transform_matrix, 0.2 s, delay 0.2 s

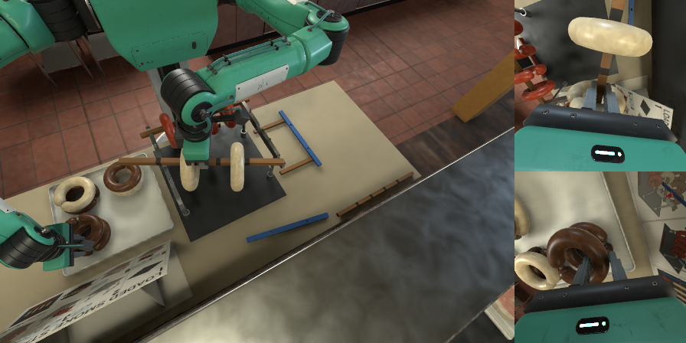R 533 -466 74, -20 5 -98, 95 -24 -21, 33. L 569 -61 338, 0 1 -100, 91 -42 0, 13. Base. Camera 885 -121 864, -39 27 -88, 45 89 7
right matrix: 0.244 0.949 -0.201 0.533 0.970 -0.240 0.047 -0.466 -0.004 -0.207 -0.978 0.074; gripper: 0.033
left matrix: 0.416 0.909 0.001 0.569 0.909 -0.416 0.007 -0.061 0.007 -0.002 -1.000 0.338; gripper: 0.013
base: 0.000 0.000 0.000

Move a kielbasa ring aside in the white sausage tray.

right matrix: 0.236 0.950 -0.203 0.534 0.972 -0.231 0.046 -0.467 -0.003 -0.208 -0.978 0.060; gripper: 0.024
left matrix: 0.416 0.910 0.003 0.569 0.910 -0.416 0.009 -0.061 0.010 -0.001 -1.000 0.340; gripper: 0.000
